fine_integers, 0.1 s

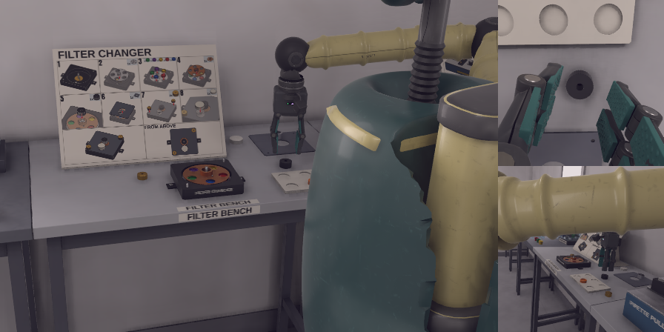R 649 -193 64, 0 0 -100, 53 85 0, 46. Base. Camera -641 756 717, 76 -50 -41, -53 -85 4
64907,-19258,6401,8642,30178,7,4600,0,0,0

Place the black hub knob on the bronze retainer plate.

65021,-19281,5971,8647,30177,11,4600,2,0,-3
